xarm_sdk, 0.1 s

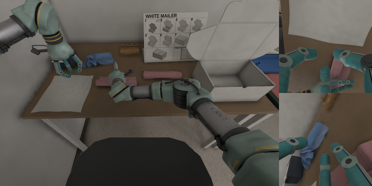R 676 142 57, 94 21 -26, -26 0 -97, 34, tips 0 -41 145, 12 12 155, -15 8 155. L 548 320 159, 0 0 -100, 76 65 0, 31, tips 0 24 146, 20 -12 147, -20 -12 147. Base. Head 0 50. Camera 104 3 537, 64 0 -77, 0 -100 0
right.set_servo_cartesian([675.9, 142.0, 57.3, -104.9, 3.2, -78.0])
right.set_gripper_position(203)
right.move_thumb(0.0, -40.9, 144.7)
right.move_index(12.2, 12.0, 155.3)
right.move_middle(-15.0, 7.7, 155.4)
left.set_servo_cartesian([547.8, 320.4, 159.1, 179.7, -0.1, 130.2])
left.set_gripper_position(184)
left.move_thumb(0.0, 23.6, 146.5)
left.move_index(20.2, -11.7, 146.6)
left.move_middle(-20.0, -11.7, 146.5)
base.move(0.0, 0.0, 0.0)
head.move(0.0, 50.0)

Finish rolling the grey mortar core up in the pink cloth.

right.set_servo_cartesian([654.1, 141.0, 69.7, -104.7, 3.2, -78.1])
right.set_gripper_position(204)
right.move_thumb(0.0, -41.0, 145.5)
right.move_index(12.4, 12.0, 154.7)
right.move_middle(-16.1, 8.6, 155.2)
left.set_servo_cartesian([547.7, 320.4, 159.1, 179.7, -0.1, 130.2])
left.move_thumb(0.0, 23.5, 146.4)
left.move_index(20.2, -11.6, 146.6)
left.move_middle(-20.0, -11.8, 146.6)
base.move(-0.1, 0.0, 0.0)
